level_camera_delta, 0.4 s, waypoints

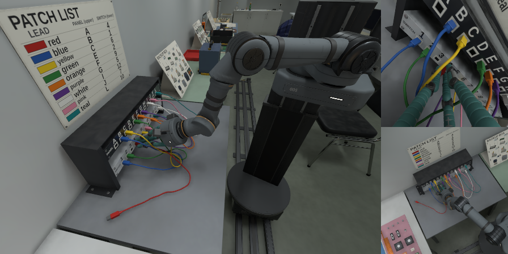R -209 487 500, -86 47 19, -46 -88 9, 16. Base. Camera 576, -1 63 77, 100 1 0

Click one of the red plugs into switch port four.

R485500504500500502484 B500500500
